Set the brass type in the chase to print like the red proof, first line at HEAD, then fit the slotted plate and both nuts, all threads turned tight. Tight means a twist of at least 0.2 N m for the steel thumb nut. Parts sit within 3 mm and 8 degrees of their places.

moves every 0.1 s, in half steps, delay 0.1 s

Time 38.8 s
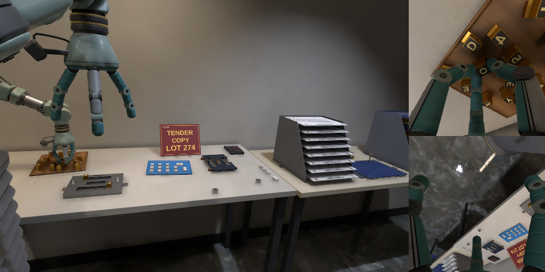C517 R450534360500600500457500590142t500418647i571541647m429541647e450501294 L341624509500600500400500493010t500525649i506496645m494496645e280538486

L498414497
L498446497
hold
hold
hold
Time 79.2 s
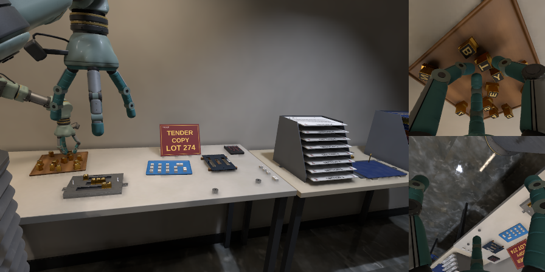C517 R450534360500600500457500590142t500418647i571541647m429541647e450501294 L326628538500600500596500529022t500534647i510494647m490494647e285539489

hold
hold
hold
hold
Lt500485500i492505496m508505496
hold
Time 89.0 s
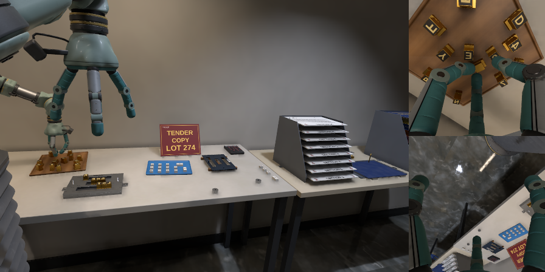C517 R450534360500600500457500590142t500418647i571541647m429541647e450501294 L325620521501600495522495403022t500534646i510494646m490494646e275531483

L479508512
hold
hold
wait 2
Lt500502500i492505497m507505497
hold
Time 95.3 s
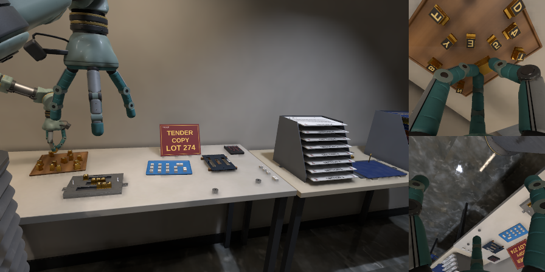C517 R450534360500600500457500590142t500418647i571541647m429541647e450501294 L324615521501600495520495402011t500528647i505499644m493499644e274528482

L631498390497496499500
L636498386497496499500
L636496384496496498500
L636496384496496498500
L636496384496496498500
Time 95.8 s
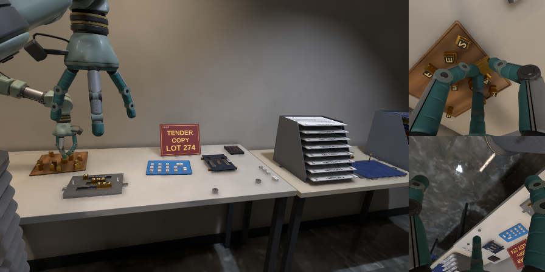C517 R450534360500600500457500590142t500418647i571541647m429541647e450501294 L352615498501600493522493403011t500528647i505499644m493499644e286538489

L637496385496496498500
L637496385496496498500e638584532
L636496386497496499500e649576525
L629498391497496499500
L617502399
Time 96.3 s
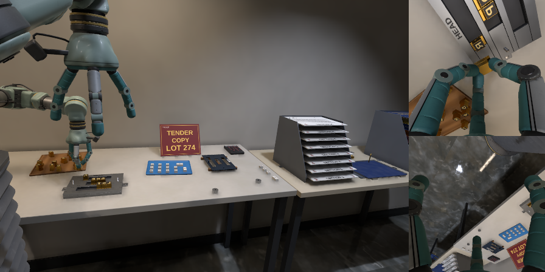C517 R450534360500600500457500590142t500418647i571541647m429541647e450501294 L379615476502600491525490404011t500528647i505499644m493499644e312555495

L595512416499498498500
L571518437
L541516460
L520508479
hold
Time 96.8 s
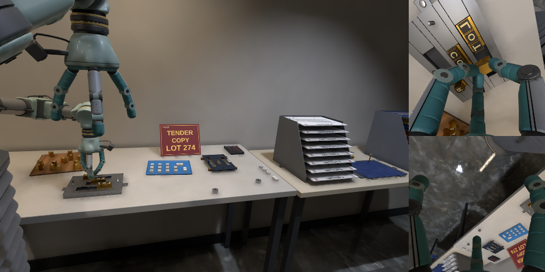C517 R450534359500600500457500590142t500418647i571541647m429541647e450501294 L395618463502599490526490404011t500528647i505499644m493499644e328561495

hold
hold
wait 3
L497498499
hold
hold
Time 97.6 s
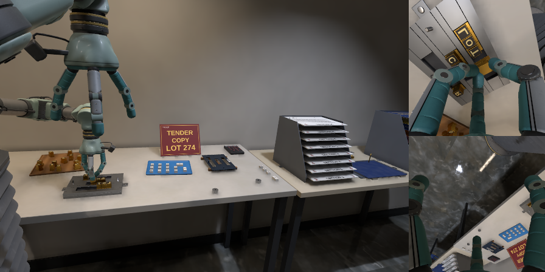C517 R450534359500600500457500590142t500418647i571541647m429541647e450501294 L396618462503599490526490404011t500528647i505499644m493499644e329562494

hold
L498518504496500498500
L497538507493500497500
L496548508
L497542502496500498500
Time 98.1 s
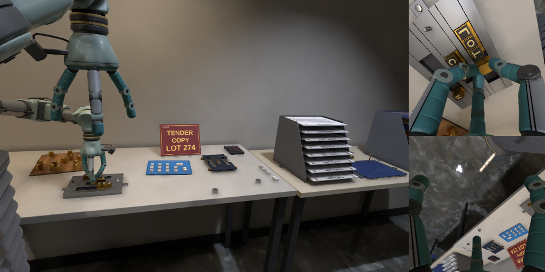C517 R450534359500600500457500590142t500418647i571541647m429541647e450501294 L396623463503599488526487404011t500528647i505499644m493499644e327564494

L498528501
L499520498
L502512499
L502510499
hold
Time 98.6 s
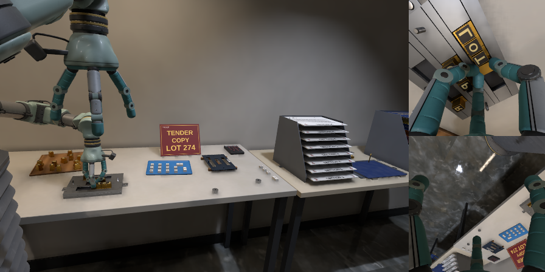C517 R450534359500600500457500590142t500418647i571541647m429541647e450501294 L396628463504599487526486404011t500528647i505499644m493499644e327566493

L500502500
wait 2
L497484499501500502500
L496470498504500502500
L496456498505500504500
L497454495
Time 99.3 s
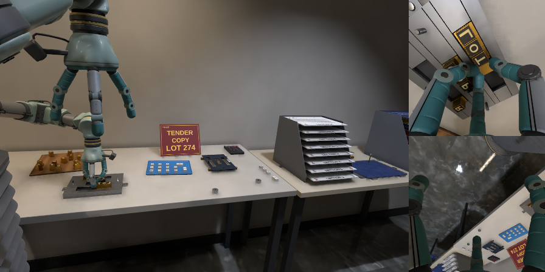C517 R450534360500600500457500590142t500418647i571541647m429541647e450501294 L396626463503599488526488404011t500529647i505499644m493499644e328565494

L497466495504500502500
hold
L499490498
L499494498
hold
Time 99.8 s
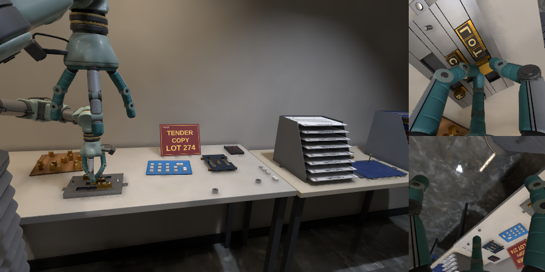C517 R450534359500600500457500590142t500418647i571541647m429541647e450501294 L396621463502599490526490404011t500529647i505499644m493499644e329563494

hold
L499508498502502499500
L499518498502506496500
L499528498
L499528498
L499524498
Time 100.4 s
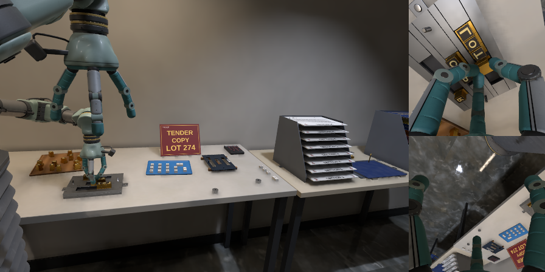C517 R450534359500600500457500590142t500418647i571541647m429541647e450501294 L396624463503600491523490403011t500529647i505499644m493499644e328564494

L500518500
L502512499
L503510501
hold
hold
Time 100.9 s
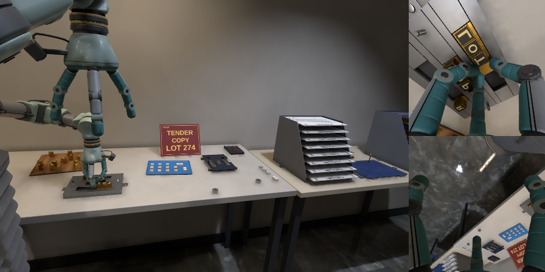C517 R450534359500600500457500590142t500418647i571541647m429541647e450501294 L396628463504600491523490403011t500529647i505499644m493500644e328566493

hold
Lt500506500i506497502m494497502
Lt500516499i510494502m490494502
Lt500516498
Lt500513498i510492502m490492502
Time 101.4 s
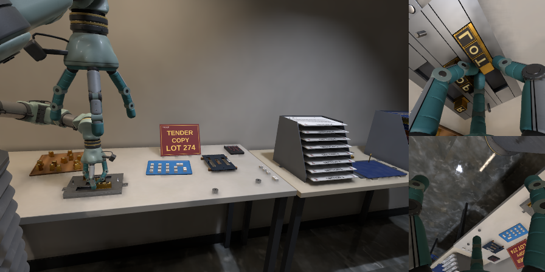C517 R450534359500600500457500590142t500418647i571541647m429541647e450501294 L397628463504600491523490403024t500539647i509499644m488498645e328566493

Lt500498500i509490504m494493502
Lt500492501i506490504m499496501
Li501491504m505500501
Lt500495501i494493503m509503501
Li489496500
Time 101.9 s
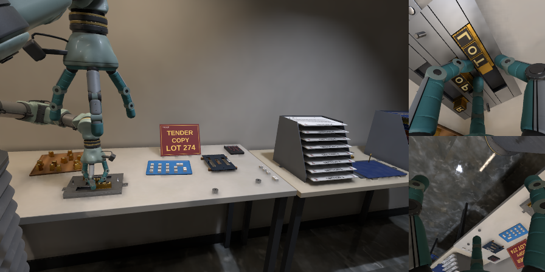C517 R450534359500600500457500590142t500418647i571541647m429541647e450501294 L397628463504600491523490403031t500538647i515495646m484493646e328566493

Li486497498
Li485499495
Li490500495
Li499501497
Li509501500
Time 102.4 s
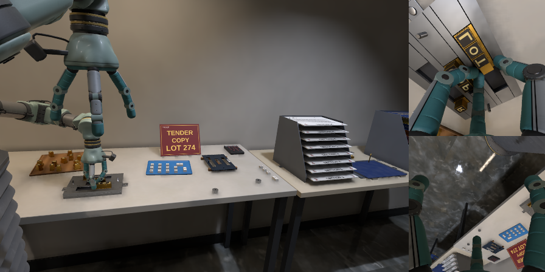C517 R450534359500600500457500590142t500418647i571541647m429541647e450501294 L397628463504600491523491403018t500536647i502496643m489498647e329566493

L496492501i512503500
L497476499i514504500
L486458512i512500502
L469444533502500499500i501498502
L439448563503498501500t500499500i495496503
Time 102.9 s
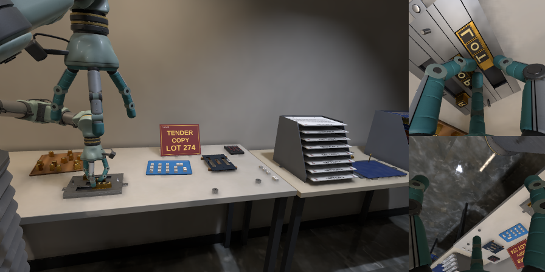C517 R450534360500600500457500590142t500418647i571541647m429541647e450501294 L396624464504600491523490403026t500536647i517500644m491496647e328565494

L411464594504496502500i493496502
L391482614504496502500t500498499
L383492627504494502500
L381496631504494502500i499499500
L381496631507494503500
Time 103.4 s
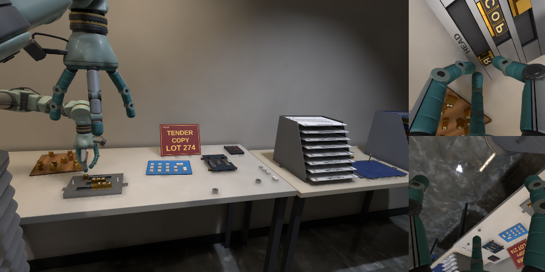C517 R450534360500600500457500590142t500418647i571541647m429541647e450501294 L376619487503600493526493404021t500534646i511495646m491496647e304551494

L381496631507494503500
L380496629507494503500
L380496629507494503500
L378496631507494503500
L383498627507494503500
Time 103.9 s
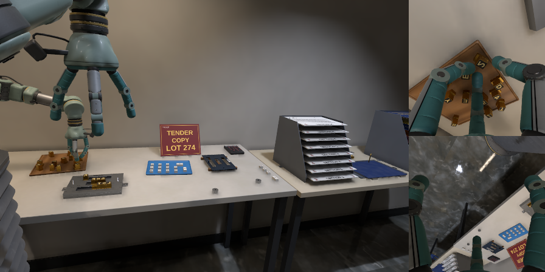C517 R450534360500600500457500590142t500418647i571541647m429541647e450501294 L354619511502600497530496405021t500534646i510494646m491496647e290542491

L390500620505494504500
L405508603
L424516580504498502500
L448518552
L472512526
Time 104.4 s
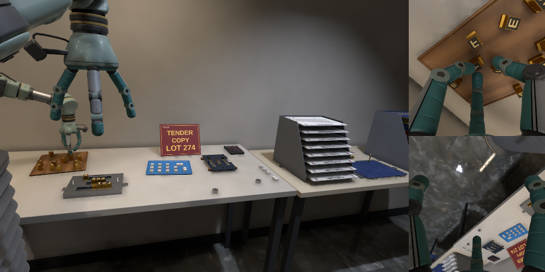C517 R450534360500600500457500590142t500418647i571541647m429541647e450501294 L334621534500600499533499406021t500534646i510494646m491496647e285538489

hold
L496500501
hold
hold
L501508497
L501518497
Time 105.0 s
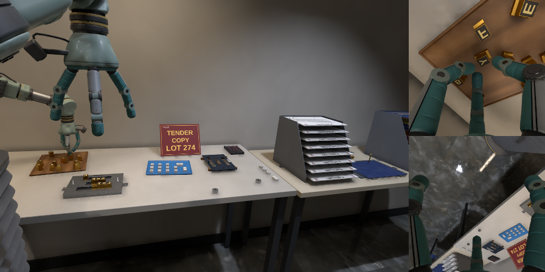C517 R450534359500600500457500590142t500418647i571541647m429541647e450501294 L333623536500600500533500406021t500534646i510494646m491496647e285538489

L501528497
L501528497
L501524497
L501516497
L499508498
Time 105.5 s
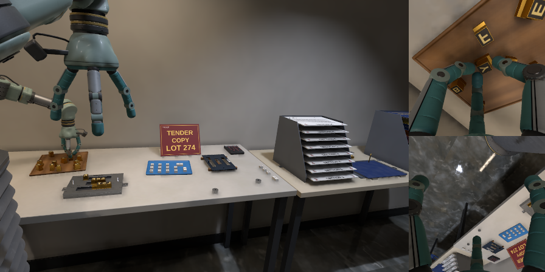C517 R450534360500600500457500590142t500418647i571541647m429541647e450501294 L333628536500600500533500406021t500534646i510494646m491496647e287541490

hold
hold
hold
Lt500490500i492504496m510503496
Lt500485500m508503496
Li493504497m505503497
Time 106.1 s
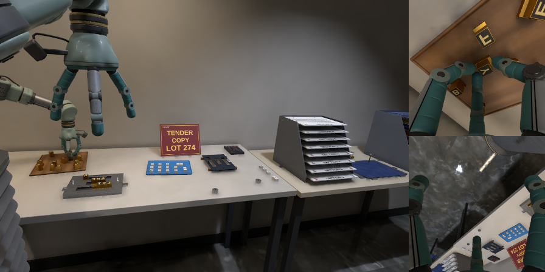C517 R450534360500600500457500590142t500418647i571541647m429541647e450501294 L333629536500600500533500406014t500530647i508496645m495497646e287541490

Lt500484499m503502497
Lt500483498m505505495
Lt500480495i493506496m507508493
Lt500476490i490512492m509512491
Lt500476488i489516490m512516489
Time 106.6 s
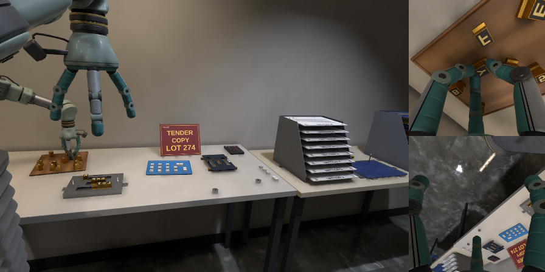C517 R450534359500600500457500590142t500418647i571541647m429541647e450501294 L333629536500600500533500406012t500522650i506492646m494493646e287541490

Lt500479489i490519489m510518489
Lt500481489i491520488m509520488
hold
hold
hold
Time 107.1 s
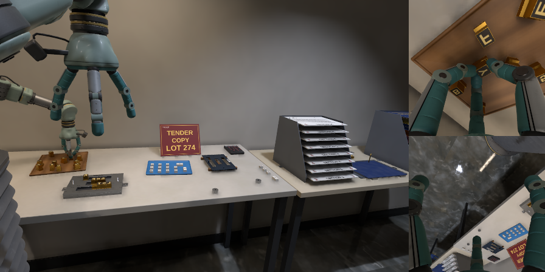C517 R450534360500600500457500590142t500418647i571541647m429541647e450501294 L333629536500600500533500406011t500525649i506496644m494496644e287541490

hold
L499480496
L498460497
L499422498
L498400497
L499414496
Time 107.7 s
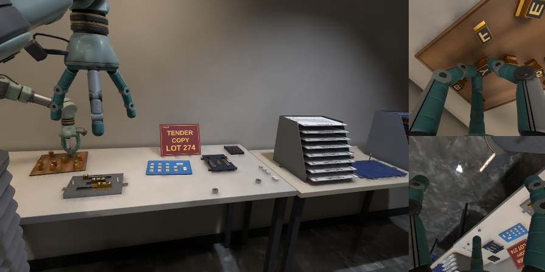C517 R450534360500600500457500590142t500418647i571541647m429541647e450501294 L333622536500600500533500406011t500526649i506496644m494497644e285538489

L499446496
hold
L499492498
hold
hold
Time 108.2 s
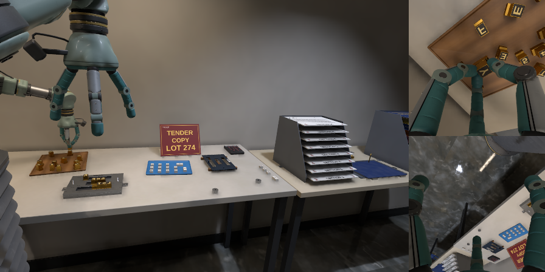C517 R450534360500600500457500590142t500418647i571541647m429541647e450501294 L333614536500600500533500406011t500526649i506496644m494497644e284536488

L516494474
L537494451499502498500
L565496417497502499500
L582496396496502498500
L595498380494504499500
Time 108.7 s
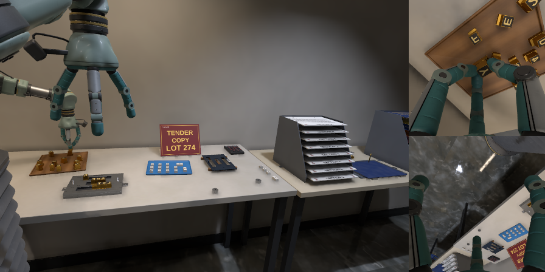C517 R450534360500600500457500590142t500418647i571541647m429541647e450501294 L338614530500600500532500405011t500526649i506496644m494497644e284536488

L599496375494504499500
L601498374493504497500
L599496375493504497500
L599496375493504497500
L601496374493504497500e574554524
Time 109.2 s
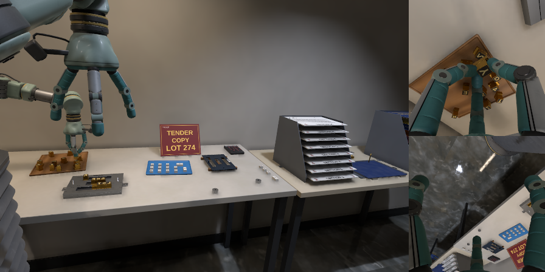C517 R450534360500600500457500590142t500418647i571541647m429541647e450501294 L357614507501600496530496405011t500526649i506496644m494497644e289541491

L601496374493504497500
L600496377
L591500385496504498500
L582504396496502498500
L564512416
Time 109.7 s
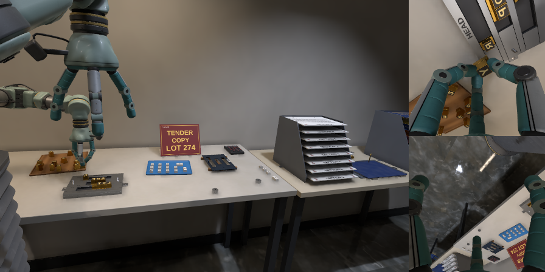C517 R450534360500600500457500590142t500418647i571541647m429541647e450501294 L379614480502600492527492404011t500526649i506496644m494497644e309554495

L548516436497502499500
L526514460
L513508479
hold
hold
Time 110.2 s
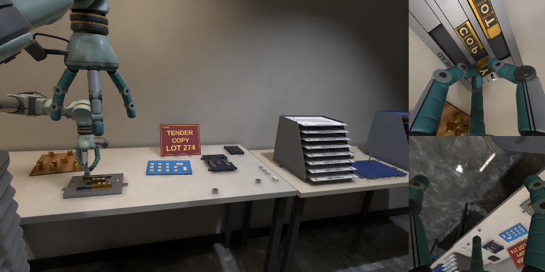C517 R450534360500600500457500590142t500418647i571541647m429541647e450501294 L387617470502600491526490404011t500526649i506496644m494497644e317558495

hold
L500518500
L502538503499502498500
L499546503
L499540503
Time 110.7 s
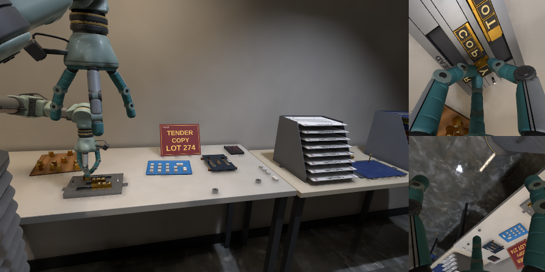C517 R450534359500600500457500590142t500418647i571541647m429541647e450501294 L387622471503599490526490404011t500526649i506496644m494497644e318560495

L497528499
L499520498
L499514498
L499510498
hold
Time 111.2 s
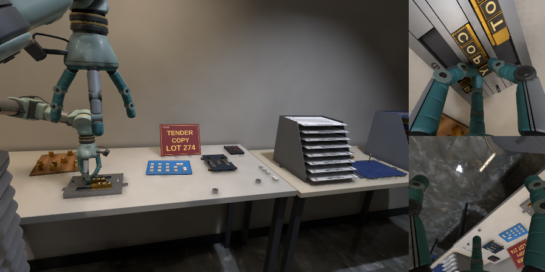C517 R450534359500600500457500590142t500418647i571541647m429541647e450501294 L387627471503599490525489404011t500526649i506497644m494497644e317562494

hold
hold
hold
Lt500516499i508495502m492495502
Lt500514498i510494502m490494502
Lt500513497m490493502
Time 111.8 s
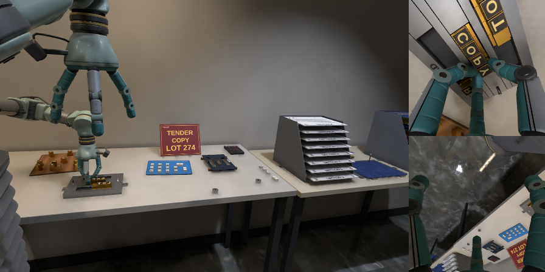C517 R450534359500600500457500590142t500418647i571541647m429541647e450501294 L387627471503599490525490404017t500532648i508496644m492497644e317562494

L499498498t500508499m491493502
Lt500500501i499501500m495494502
Lt500497502i496502500m499495503
Lm504497502
Lt500497501m509499501
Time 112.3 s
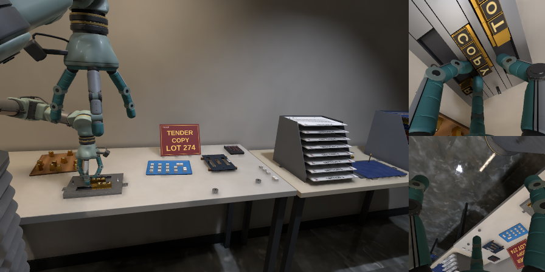C517 R450534359500600500457500590142t500418647i571541647m429541647e450501294 L387627471503599490525490404031t500539648i513493646m485493646e317562494

Li498501499m511500499
Lm512501498
Lm507502497
Lm500501498
Lm490499500
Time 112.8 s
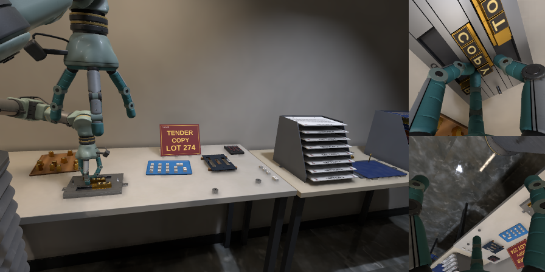C517 R450534359500600500457500590142t500418647i571541647m429541647e450501294 L387627471503599490526490404021t500537648i511494645m497495645e317562494

Lm489501500
L498488497m489501500
L498470497m488498501
L487454509502496499500i500500501m497497502
L464448529503488501500t500498499m503497502
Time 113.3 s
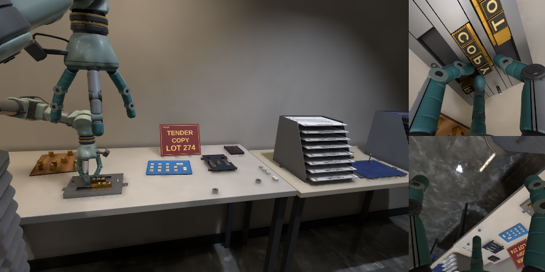C517 R450534360500600500457500590142t500418647i571541647m429541647e450501294 L387626471503599490525490404028t500537649i511494645m484497644e317562494

L432456556503476501500m507499501
L402470581504462502500t500498499m506500501
L380484598504450502500
L371492606505440504500t500499499
L369496610505436504500i499500501
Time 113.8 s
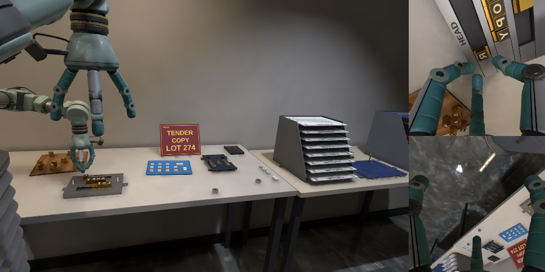C517 R450534359500600500457500590142t500418647i571541647m429541647e450501294 L374619482504600492542492410024t500535647i511494646m488494647e302552494

L369496610506432506500m501500500
L369496610506432506500
L369496610506434506500
L374498607506438506500
L380500601504446507500
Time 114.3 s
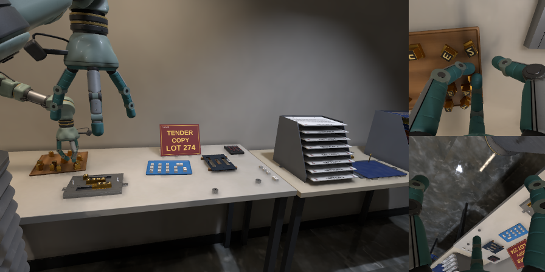C517 R450534360500600500457500590142t500418647i571541647m429541647e450501294 L346619507503600498580497441023t500534647i510494647m490494647e281533487

L399508586503458505500
L419516567502472503500e488498493
L445518544502484503500
L470512523
hold
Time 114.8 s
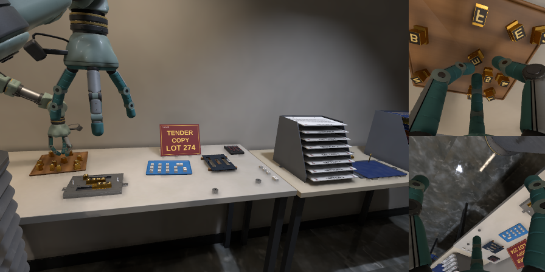C517 R450534360500600500457500590142t500418647i571541647m429541647e450501294 L328622523500600499592500462023t500534647i510494647m490494647e278530485

hold
L498498497502500499500
hold
hold
hold
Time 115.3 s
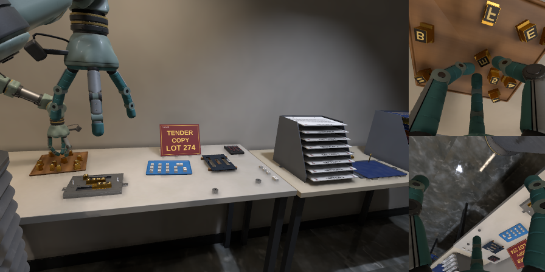C517 R450534359500600500457500590142t500418647i571541647m429541647e450501294 L327623523500600500593500462023t500534647i510494647m490494647e278530485

L501508497
L501518497
L501528497
L501528497
L499524498
